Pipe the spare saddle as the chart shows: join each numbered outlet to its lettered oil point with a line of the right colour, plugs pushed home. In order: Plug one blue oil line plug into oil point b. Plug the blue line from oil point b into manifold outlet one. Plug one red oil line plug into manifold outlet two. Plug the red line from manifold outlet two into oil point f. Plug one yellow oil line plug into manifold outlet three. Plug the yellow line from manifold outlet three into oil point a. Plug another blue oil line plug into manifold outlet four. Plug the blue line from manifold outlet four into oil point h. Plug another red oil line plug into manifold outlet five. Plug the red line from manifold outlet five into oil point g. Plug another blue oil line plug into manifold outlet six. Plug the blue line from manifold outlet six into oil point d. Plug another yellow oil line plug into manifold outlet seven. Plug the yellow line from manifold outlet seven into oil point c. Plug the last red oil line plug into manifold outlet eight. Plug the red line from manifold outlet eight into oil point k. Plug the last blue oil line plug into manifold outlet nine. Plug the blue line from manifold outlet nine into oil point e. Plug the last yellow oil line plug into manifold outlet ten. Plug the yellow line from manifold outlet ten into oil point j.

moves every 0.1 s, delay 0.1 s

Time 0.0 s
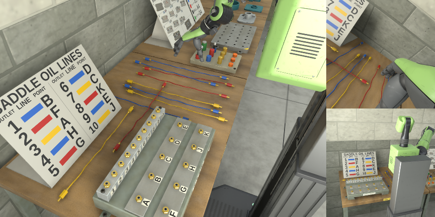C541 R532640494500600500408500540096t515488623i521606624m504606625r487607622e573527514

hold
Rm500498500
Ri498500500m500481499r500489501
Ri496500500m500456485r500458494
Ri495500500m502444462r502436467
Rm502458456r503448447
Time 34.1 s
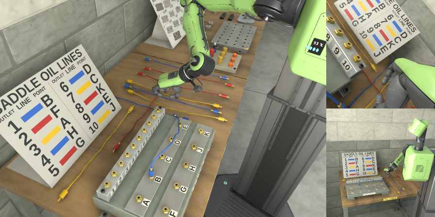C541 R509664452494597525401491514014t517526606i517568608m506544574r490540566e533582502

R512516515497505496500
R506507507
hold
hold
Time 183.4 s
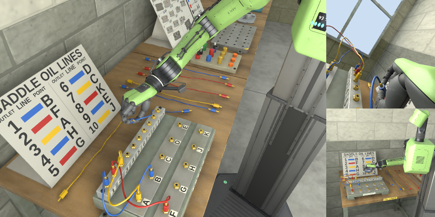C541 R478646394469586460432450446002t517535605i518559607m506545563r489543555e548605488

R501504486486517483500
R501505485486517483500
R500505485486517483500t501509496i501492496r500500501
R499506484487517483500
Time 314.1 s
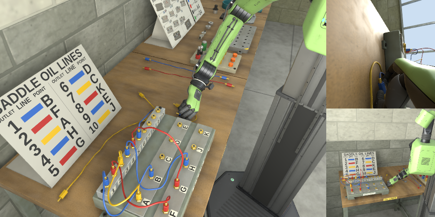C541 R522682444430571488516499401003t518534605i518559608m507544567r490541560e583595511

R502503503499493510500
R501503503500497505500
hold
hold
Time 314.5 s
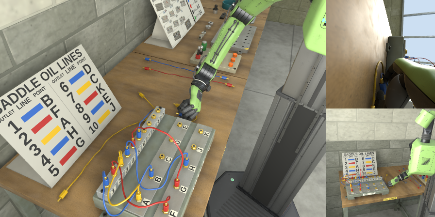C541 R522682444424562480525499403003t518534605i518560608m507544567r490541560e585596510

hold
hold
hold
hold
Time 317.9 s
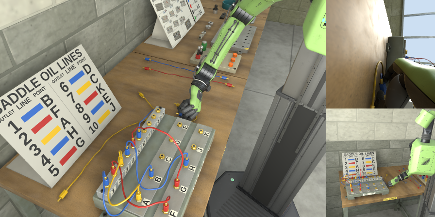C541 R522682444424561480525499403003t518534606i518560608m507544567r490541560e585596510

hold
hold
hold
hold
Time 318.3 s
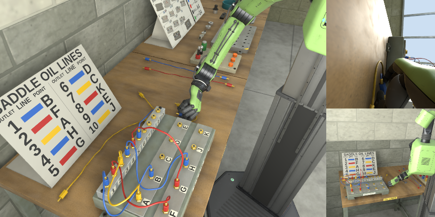C541 R522682444424561480525499403003t518534606i518560608m507544567r490541560e585596510

hold
hold
hold
hold
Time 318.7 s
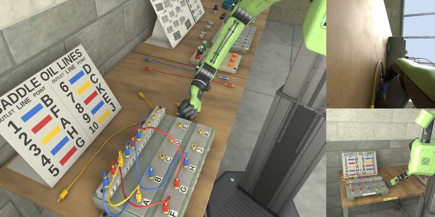C541 R522682444424561480525499403003t518534606i518560608m507544567r490541560e585596510

hold
hold
hold
hold
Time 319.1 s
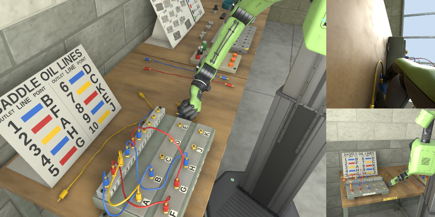C541 R522682444424561480525499403003t518534606i518560608m507544567r490541560e585596510

hold
hold
hold
hold
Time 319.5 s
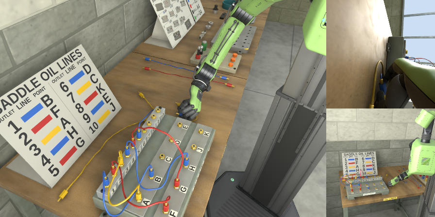C541 R522682444424561480525499403003t518534606i518560608m507544567r490541560e585596510

hold
hold
hold
hold
hold
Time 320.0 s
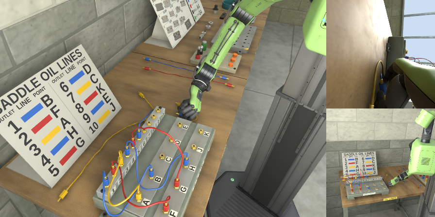C541 R522682444424561480525499403003t518534606i518560608m507544567r490541560e585596510

hold
hold
hold
hold
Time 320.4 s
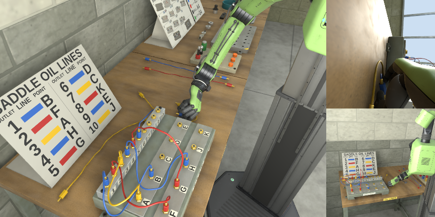C541 R522682444424561480525499403003t518534606i518560608m507544567r490541560e585596510

hold
hold
hold
hold
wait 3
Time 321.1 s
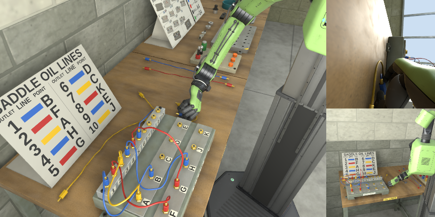C541 R522682444424561480525499403003t518534606i518560608m507544567r490541560e585596510

hold
hold
hold
hold
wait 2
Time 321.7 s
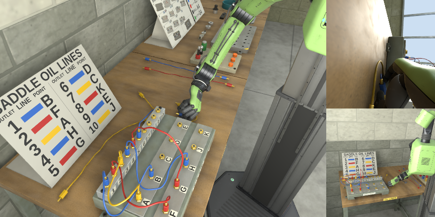C541 R522682444424561480525499403003t518534606i518560608m507544567r490541560e585596510

hold
hold
hold
hold
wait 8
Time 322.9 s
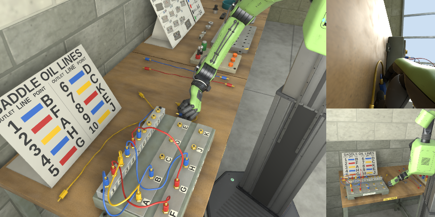C541 R522682444424561480525499403003t517534606i518560608m507544567r490541560e585596510

hold
hold
hold
hold
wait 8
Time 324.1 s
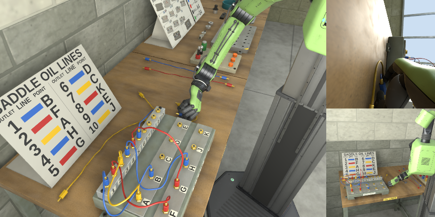C541 R522682444424561480525499403003t517534606i518560608m507544567r490541560e585596510

hold
hold
hold
hold
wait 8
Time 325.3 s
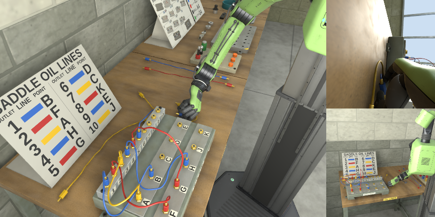C541 R522682444424561480525499403003t517534606i518560608m507544567r490541560e585596510

hold
hold
hold
hold
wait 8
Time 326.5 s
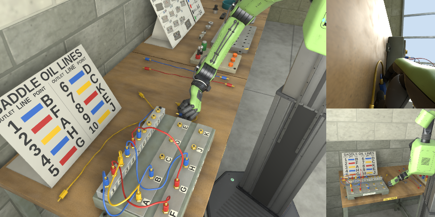C541 R522682444424561480525499403003t517534606i518560608m507544567r490541560e585596510

hold
hold
hold
hold
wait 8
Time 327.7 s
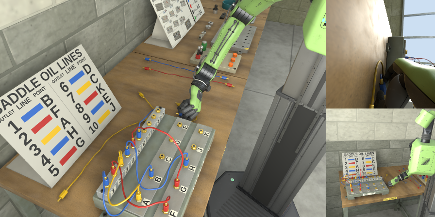C541 R522682444424561480525499403003t517534606i518560608m507544567r490541560e585596510

hold
hold
hold
hold
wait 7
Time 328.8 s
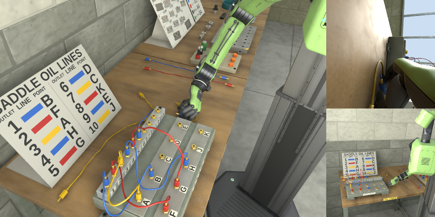C541 R522682444424561480525499403003t517534606i518560608m507544567r490541560e585596510

hold
hold
hold
hold
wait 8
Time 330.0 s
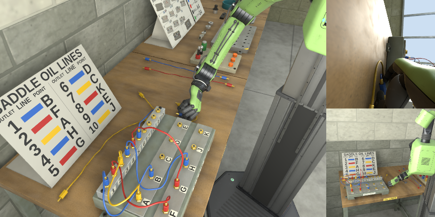C541 R522682444424561480525499403003t517534606i518560608m507544567r490541560e585596510

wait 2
R501502503501500500500t500503499i501494498m500500501r500500501
R500499503501499499500t501509496i502489494
R498488504501495497500t502516492i504483490m500500499r500500499
R494475504500489495500t502519489i504480487m500500497r500501497
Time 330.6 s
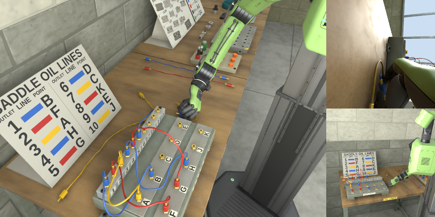C541 R522681444425563480526500403002t517534606i518558608m507544568r490541561e585596510

R490468506500483493500t502518490i503483489
R488468506500479493500t502513494i503487493m500500497r500501497
R492466501496476492500
R497464495491477490500t503515492i502486492m500501498r500501498
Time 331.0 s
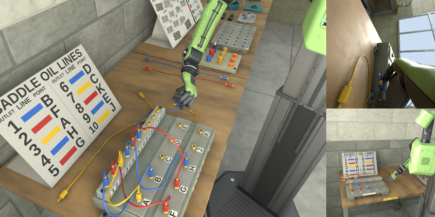C541 R518669446439569461550496413001t516534606i518557607m507544564r490542557e565578516

R503463491488481485500t503517490i503484490
R507464489487487480500t504519489i504483489
R507466488488493476500t504520488i503482488
R506468487490497474500
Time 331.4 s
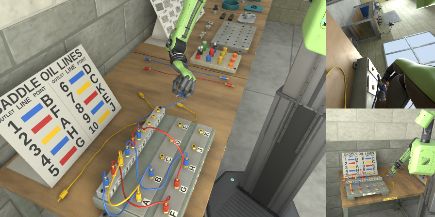C541 R521654441469572437565467431001t516534606i519557607m507545563r490543556e547565513

R502473484494501473500
R499480481498506473500
R496490474502512477500t503518490i503484490
R494500469505518481500t503513493i502487493m500500499r500500499
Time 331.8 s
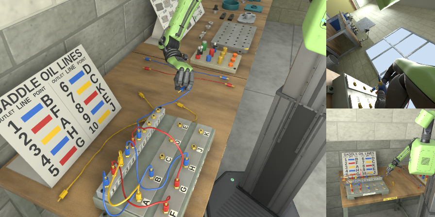C541 R522644433495575434543442431001t516534606i519557607m507545563r490543556e543565510

R493504468505522482500t503510495i502490495
R493505470505523483500t503512494i501489494
R492504472504523483500t503515492i501486492
R492503474503524483500t503517491i502484491r500500501
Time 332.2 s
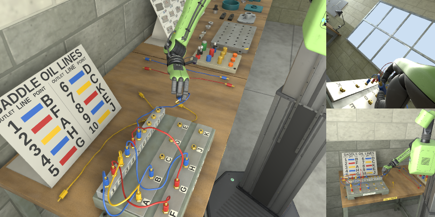C541 R519645421497581441504441419002t516534606i519557608m507545562r490543555e548571511

R492502476502524483500t504519489i504483489
R493501478501524484500t504521488i504481488
R494499480499524484500m500500501
R494497481498523484500
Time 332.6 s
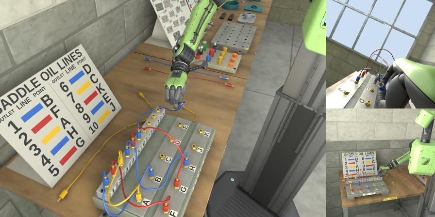C541 R516646411498583444461448424001t516534606i519556608m507545562r490543556e554580511

R494497483498523483500
R494497485497523483500
R495495486495523484500
R496494487495523484500
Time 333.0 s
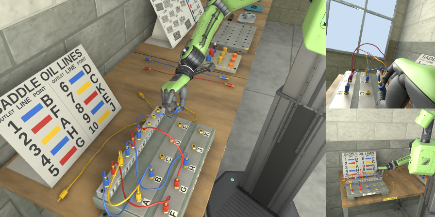C541 R514644404499581441427460445001t516534606i519556608m507545563r490543556e560589508

R496493488494523484500
R496493489494522484500
R496493490493522484500
R497494491492522484500
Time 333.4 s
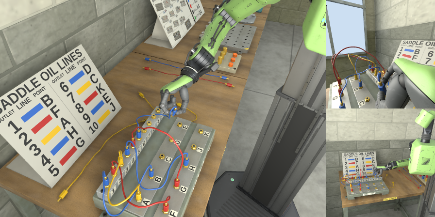C541 R512641399497576435405477477001t516534606i519556608m507545563r490543556e567600503

R498500492492521484500
R499509493492519485500
R500527497495511490500t504519489i503483489
R500541501t503515492i502487492m500500499r500500499
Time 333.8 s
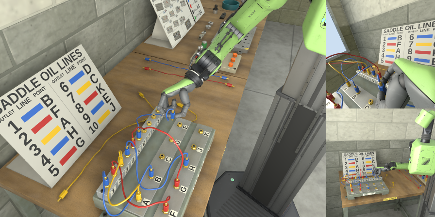C541 R511643396493569428400498508001t516534606i519556608m507545563r490543556e575611494

R501541502t503510495i502491495
R501532502500499500500t503511495i501490495
R500518501t503513493i500488493
Rt503510495i500490495
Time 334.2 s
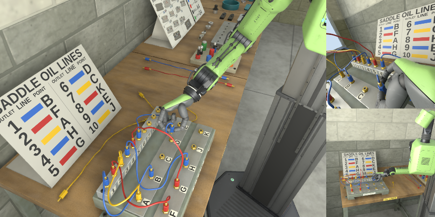C541 R511658397494569427400500508002t515534607i520556608m507545562r490543555e583616488

hold
Rr500500501
hold
R501501499496503497500
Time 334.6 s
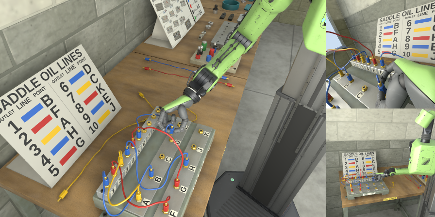C541 R511659396494569427400500508002t516534607i522556608m507545562r490543555e584617488

R502503497493505495500
R501504498494503497500
R500504499498501499500
R500505500
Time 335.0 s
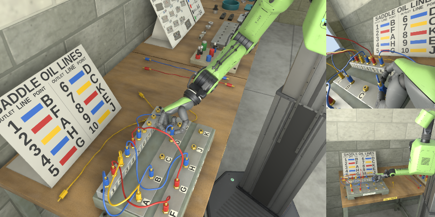C541 R512660396494563423401505512002t516534607i522556608m507545562r490543556e585617487

R500505500
R500505500
R501506500
R500506500
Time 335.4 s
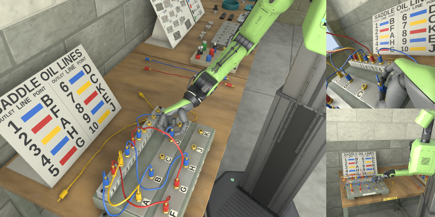C541 R512662396494564423401505512002t516534607i522556608m507545562r490543556e586618486

R500505500
R500504500505500499500t503511494i499489494m500500501
R500504500511501498500t503514493i500488493
R501503500514500498500t503515492i500486491
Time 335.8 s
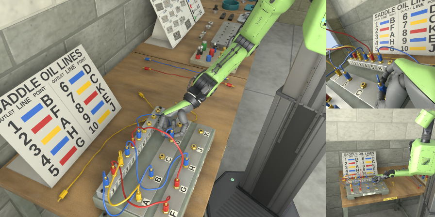C541 R511663396494567426401505512002t516534606i520557608m507545562r490543556e586619484

R502503501513500498500t504517490i504484490
R503504503509500498500t504519489i504482489
R503506503504500499500t504521487i503481487
Ri504481487
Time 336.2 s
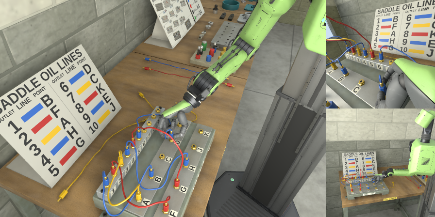C541 R511664395496577436401505513001t516534606i519557608m507545563r490543556e585621481

Rt504520488
R502506504501500499500
hold
R502505504500500500500
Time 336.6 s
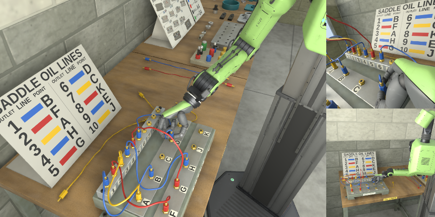C541 R511664395496577436401505512001t516535606i519557608m507545563r490543556e585621480

R502503504496498502500t504521487i504480487
R501500503492496505500
R501501503493497504500
R501503503
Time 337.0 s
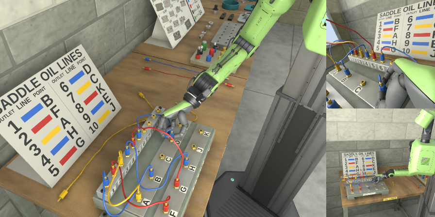C541 R512664395495572430400500508001t516535606i519556608m507545563r490543556e586620483

R501504503
R502506503501500500500
R502508504
R502510505
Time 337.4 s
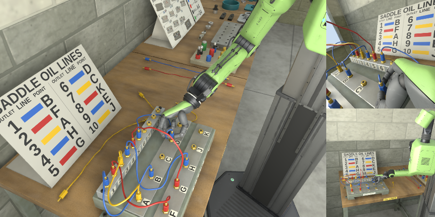C541 R512664395494570429400499507001t516535606i519557608m507545563r490543556e586619484

R502512505501500499500
R502514505
R502515505
R502516506
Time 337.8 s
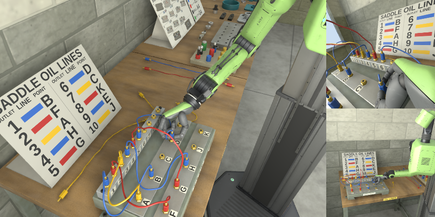C541 R512665395494570429400499507001t516535605i519557607m507545563r490543556e586619483

hold
hold
R501509504
R500505503
R500503502
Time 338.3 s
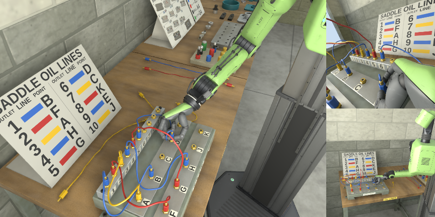C541 R512666395494570429400499507000t517535605i519557607m507545563r490543556e587619483

R500502502
R500505503
R501510503
R501512504
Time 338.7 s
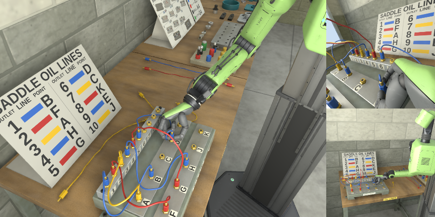C541 R512666395494570429400499507001t516535605i519557608m507545563r490543556e586620483

hold
R501509504
R500507503
R500506503
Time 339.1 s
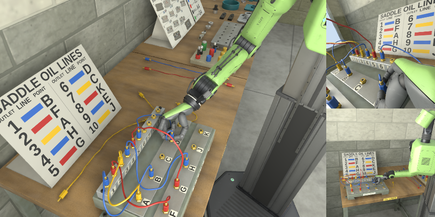C541 R512666395494570429400499507000t517535605i519557607m507545563r490543556e587620483

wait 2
Rt503518491i503483489m500500501r500500501
Rt501505498i501497496m500499505r500498504
Rt500489502i498513500m500498508r500497507
Rt499485501i498519500m500500506r500499506
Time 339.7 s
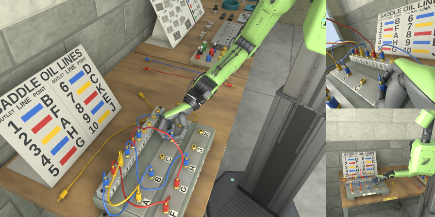C541 R512666395494570429400499507001t517535605i519558607m507544566r490542558e586620483

Rt499482501i497520500m499500506r500499506
Rt499489501i497516500m499500504r500500506
Rt500495500i497512500r500500506
Rt500499500
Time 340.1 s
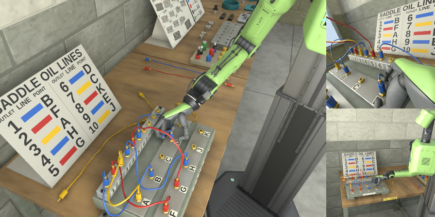C541 R512667396494571430400499507028t516517607i516577606m506544573r490540566e586620483

Ri498506501r500500501
Ri498504502
Ri498503502
Ri499502502r500500499
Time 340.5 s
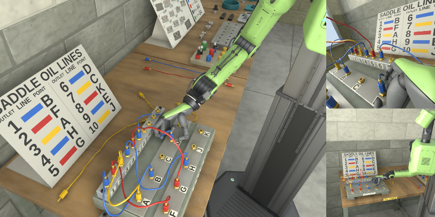C541 R512667396494571430400499507030t516517607i516580606m506543574r490540568e586620483

R502500504i499501502
R503496510i499501502
R504490516500500498500i499500502
R505484518500499498500
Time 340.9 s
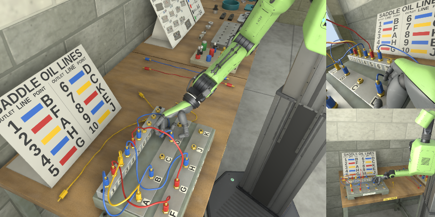C541 R512666398495571430400500507029t516517606i516580608m506543574r490540567e586618485

R506477517500499498500i499499500
R507471516501498497500i500497499
R506475511i501497498
R503488505
